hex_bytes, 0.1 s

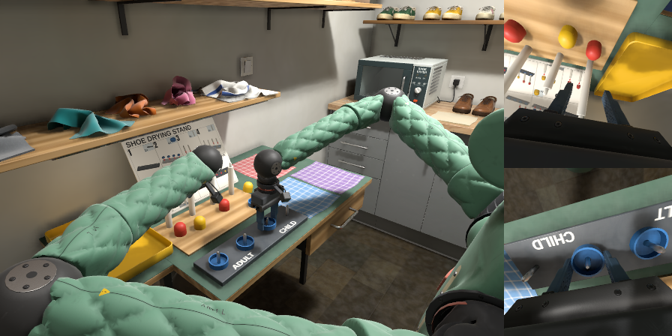R 49 599 881, 0 100 0, -67 0 -74, 55. L -219 493 857, -47 76 44, -68 0 -74, 55. Base. Camera 645, 0 42 91, 100 0 0

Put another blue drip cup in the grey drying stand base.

7FD8028248008008008A78008008008008008007FA800800800
